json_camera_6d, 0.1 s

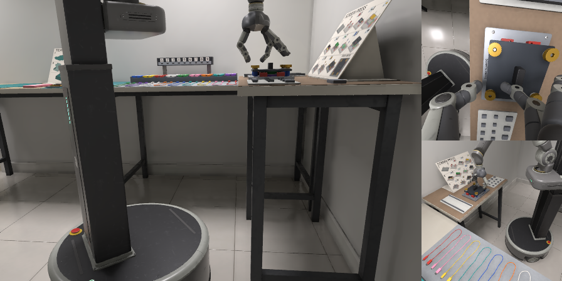R 187 -349 1176, 3 97 26, 100 -1 -6, 38, tips 0 -32 175, 30 124 157, 0 29 178, -30 125 157. Base. Camera 909, -2 -97 -26
{"arm": {"position": [0.187, -0.349, 1.176], "rotation": [0.060, -0.259, 0.964, 0.998, -0.011, -0.065], "gripper": 0.038, "thumb": [0.000, -0.032, 0.175], "index": [0.030, 0.124, 0.157], "middle": [0.000, 0.029, 0.178], "ring": [-0.030, 0.125, 0.157]}, "base": [0.000, 0.000, 0.000]}

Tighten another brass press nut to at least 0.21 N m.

{"arm": {"position": [0.188, -0.351, 1.186], "rotation": [-0.360, -0.233, 0.903, 0.933, -0.117, 0.341], "gripper": 0.037, "thumb": [0.000, -0.032, 0.175], "index": [0.030, 0.124, 0.157], "middle": [0.000, 0.029, 0.178], "ring": [-0.030, 0.124, 0.157]}, "base": [0.000, 0.000, 0.000]}
